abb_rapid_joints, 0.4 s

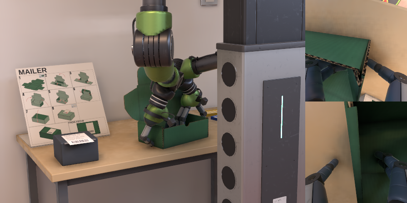R joints -34 3 71 -37 -91 -66, 407 -81 18, -2 -1 -100, -23 97 0, 92, tips 0 -52 146, 12 52 146, -12 61 146. L joints -35 -18 92 -26 -83 -33, 330 101 17, 31 -23 -92, -15 95 -28, 43, tips 0 31 135, 12 -32 137, -12 -26 130. Torso joints 779. Base. Camera -1144 844 492, 88 -43 -20, -45 -90 -3
T_ROB_R: MoveAbsJ [-33.5,3.5,71.0,-36.6,-91.5,-65.6], vmax, fine, tool0;
T_ROB_R: g_MoveTo 91.5;
T_ROB_R: Set_thumb [0.0,-52.3,145.8];
T_ROB_R: Set_index [11.5,51.5,146.2];
T_ROB_R: Set_middle [-11.5,61.2,146.1];
T_ROB_L: MoveAbsJ [-35.3,-18.5,92.4,-26.1,-83.5,-32.9], vmax, fine, tool0;
T_ROB_L: g_MoveTo 43.0;
T_ROB_L: Set_thumb [0.0,31.3,135.3];
T_ROB_L: Set_index [11.5,-31.8,137.2];
T_ROB_L: Set_middle [-11.5,-25.8,129.6];
Set_torso [779.5];
Set_base [0.0,0.0,0.0];

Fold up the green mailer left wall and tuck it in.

T_ROB_R: MoveAbsJ [-34.6,4.6,67.6,-37.9,-91.8,-64.1], vmax, fine, tool0;
T_ROB_R: g_MoveTo 87.7;
T_ROB_R: Set_thumb [0.0,-52.0,145.9];
T_ROB_R: Set_index [11.5,50.7,146.7];
T_ROB_R: Set_middle [-11.5,54.0,148.0];
T_ROB_L: MoveAbsJ [-34.8,-18.4,92.0,-26.1,-83.0,-33.2], vmax, fine, tool0;
T_ROB_L: g_MoveTo 22.9;
T_ROB_L: Set_thumb [0.0,26.6,132.8];
T_ROB_L: Set_index [11.5,-28.1,134.5];
T_ROB_L: Set_middle [-11.5,-19.9,128.3];
Set_base [0.0,-0.2,0.0];
